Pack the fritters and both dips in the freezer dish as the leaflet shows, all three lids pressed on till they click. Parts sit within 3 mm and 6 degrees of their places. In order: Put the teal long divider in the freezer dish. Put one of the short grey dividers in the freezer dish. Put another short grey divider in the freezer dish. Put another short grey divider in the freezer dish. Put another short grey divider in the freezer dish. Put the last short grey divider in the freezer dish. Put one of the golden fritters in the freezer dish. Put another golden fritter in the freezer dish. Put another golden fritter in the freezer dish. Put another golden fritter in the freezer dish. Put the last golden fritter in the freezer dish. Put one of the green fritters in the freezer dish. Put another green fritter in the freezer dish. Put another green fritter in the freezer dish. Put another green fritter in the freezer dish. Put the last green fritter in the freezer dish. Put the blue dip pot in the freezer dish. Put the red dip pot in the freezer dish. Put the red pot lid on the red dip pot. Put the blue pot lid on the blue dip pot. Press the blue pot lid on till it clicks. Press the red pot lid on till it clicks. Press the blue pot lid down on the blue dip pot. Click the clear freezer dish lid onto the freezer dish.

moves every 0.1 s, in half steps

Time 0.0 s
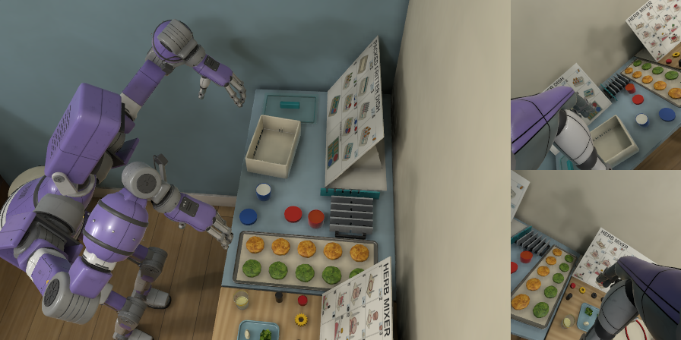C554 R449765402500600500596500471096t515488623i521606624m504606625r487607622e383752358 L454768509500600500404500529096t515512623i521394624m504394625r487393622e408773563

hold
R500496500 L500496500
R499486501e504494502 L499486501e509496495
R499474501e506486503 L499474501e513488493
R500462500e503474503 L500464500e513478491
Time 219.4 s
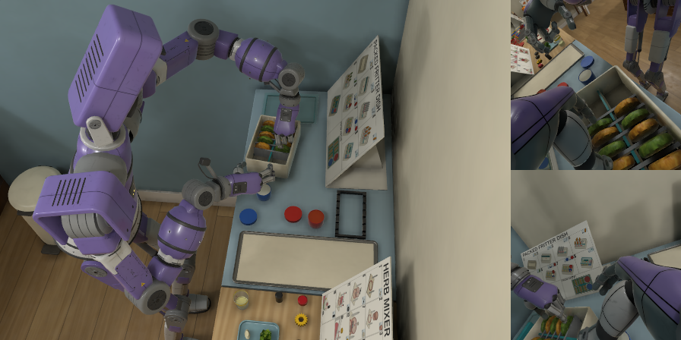C554 R477806476524550583596499473063t515508625i523586625m506585626r490540566e403819388 L498827522506598520527479594037t515489625i515417626m506456574r490459566e440755559

L500482500e500486503
L497474497497500500500
L488472484489500502500
L474474469481500506500
L468478459474502507500
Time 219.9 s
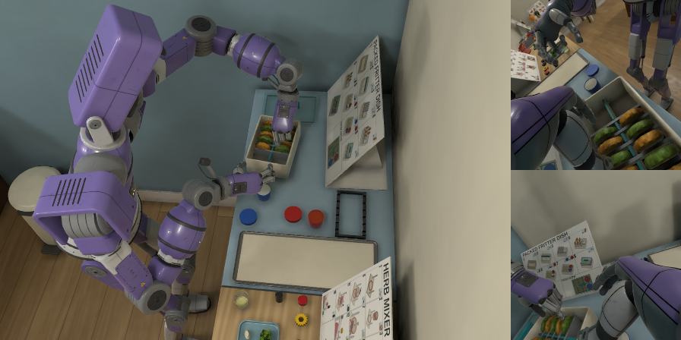C554 R477806476524550583596499473063t515508625i523586625m506585626r490540566e403819388 L496822519505599516527484595037t515489625i515417626m506456574r490459566e439753561

L465482456471500507500
L477490469481500506500
L489496488
hold
hold
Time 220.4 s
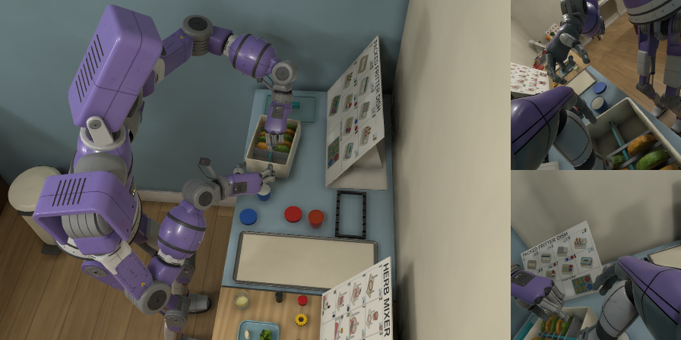C554 R477806476524550583596499473063t515508625i523586625m506585626r490540566e403819388 L490819511500600501528499596037t515489625i515417626m506456574r490459566e436754563

L486506543513500496500
L468512584526500493500
L464518596527500491500
R499500501 L470524579523500492500
L486528543
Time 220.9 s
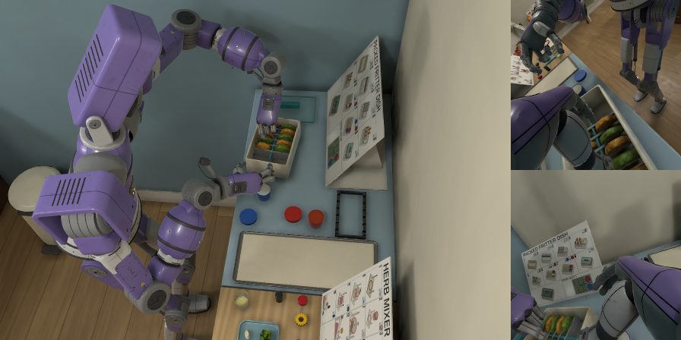C554 R476806476524550583596499473063t515508625i523586625m506585626r490540566e403819388 L484823529506598517527482594037t515489625i515417626m506456574r490459566e427751568

L497528514
L501522501
L501514501
L501508504e504494499
L501504504
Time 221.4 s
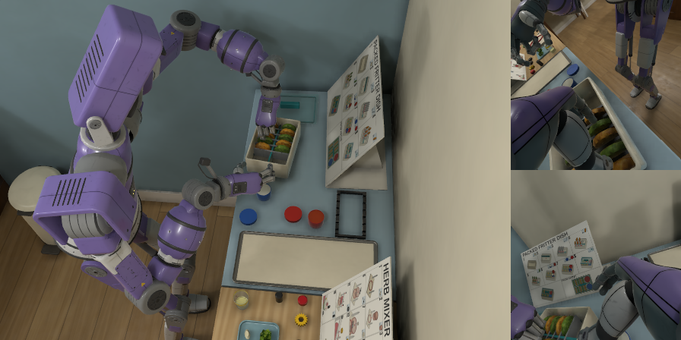C554 R477806476524550583596499473063t515508625i523586625m506585626r490540566e403819388 L484827531506598519527480594037t515489625i515417626m506456574r490459566e427752568

L504500504
hold
L501496501
L500490500
L499480499
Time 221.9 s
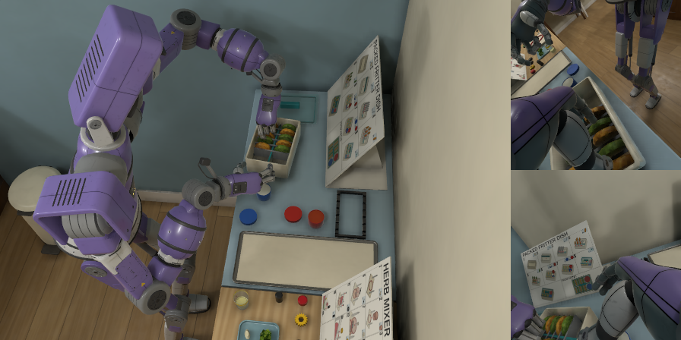C554 R477806476524550583596499473063t515508625i523586625m506585626r490540566e403819388 L484827532506598519528480594037t515489625i515417626m506456574r490459566e427751568

L500470494499500501500
L508470476490500504500
L516478455481500506500
L521482440474500507500
L521484440474500507500
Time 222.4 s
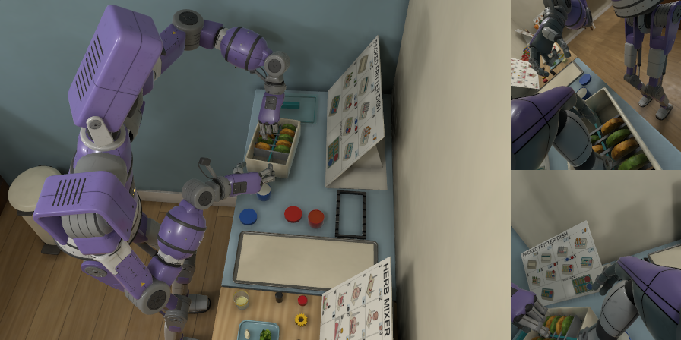C554 R477806476524550583596499473063t515508625i523586625m506585626r490540566e403819388 L487820523502600507528492596037t515489625i515417626m506456574r490459566e430752567

L514492462483500505500
L506498486
L500500497
hold
R506498495497500500500 L499500496501496501500t500502500i500498500
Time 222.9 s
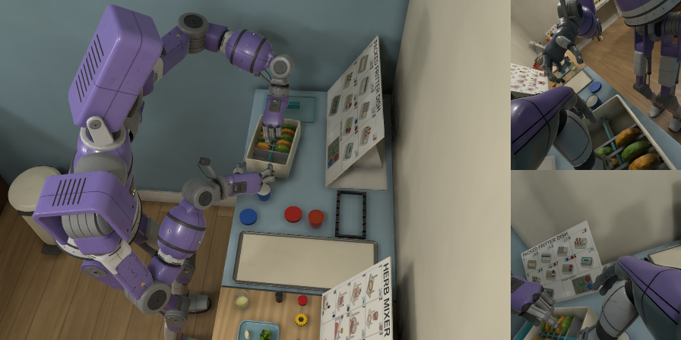C554 R477806476524550583596499473063t515508625i523586625m506585626r490540566e403819388 L488819518500600500528500596037t515489625i515417626m506456574r490459566e433753565

R534492472480496505500 L495498474502478509500
R562486443463494510500 L492496447502456517500
R571482421454490512500e614444452 L491500435501446521500
R563484412451490512500e603434446 L489504432499442523500
R552484406450490511500 L487506433496442522500
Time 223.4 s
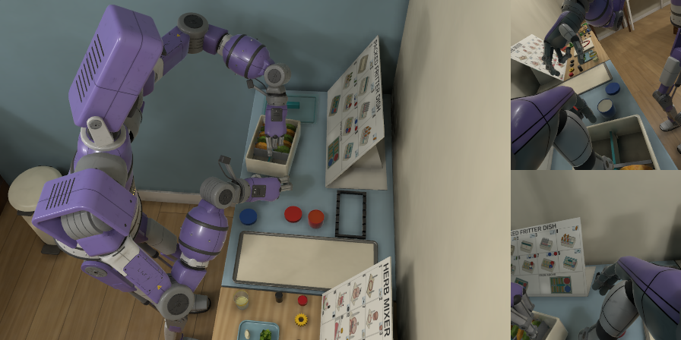C554 R489804461515574566598499479063t515508625i523586625m506585626r490540566e424809380 L486819506486599499493500600040t515491625i515416626m506456574r490459566e432753565

R542486401449490509500 L487508433495442521500
R531490401449490509500 L488514437492442521500e499498501
R522492400450490508500 L488516437491442519500
R507494401450490508500 L488520440488444519500
R490494401450490508500 L485526440487444518500
